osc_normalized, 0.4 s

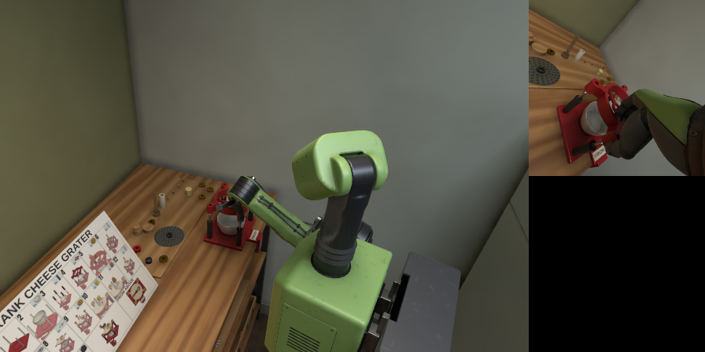R 464 -400 1018, -9 -23 -97, 76 -65 8, 39, tips 15 20 124, 24 73 125, 7 73 125, -10 43 56. Base. Camera -33 474 1849, 36 -75 -56, -87 -48 9

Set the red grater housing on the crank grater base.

[-0.005, -0.001, -0.021, 0.000, 0.000, 0.000, 0.50, 0.011, 0.003, 0.005, 0.000, 0.000, 0.000, -0.006, 0.001, 0.004, 0.000, 0.000, 0.000, 0.000, 0.000, 0.000]
